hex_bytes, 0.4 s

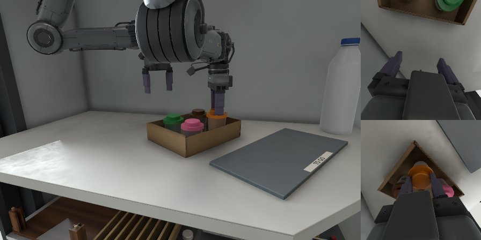R 121 162 706, 0 100 0, 6 0 -100, 48. L -90 103 856, 0 100 0, -78 0 -63, 94. Base. Camera 265, -1 27 96, 100 3 0

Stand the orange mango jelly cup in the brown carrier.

7F77FB8C6800800800557800800800800800800000800800800
